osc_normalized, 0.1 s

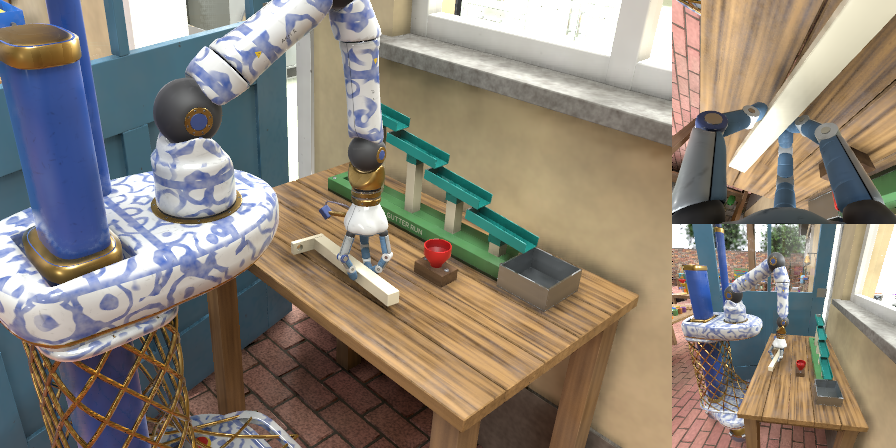R 365 -120 45, -8 -12 -99, 99 -8 -8, 18, tips 0 -29 146, 0 8 144, -10 8 142. Base. Camera -445 -968 800, 57 66 -48, 76 -65 1

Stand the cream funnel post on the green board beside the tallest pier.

[-0.001, -0.002, 0.048, 0.000, 0.000, 0.000, 0.68, 0.000, 0.000, 0.000, 0.000, 0.000, 0.000, 0.000, 0.000, 0.000, 0.000, 0.000, 0.000]
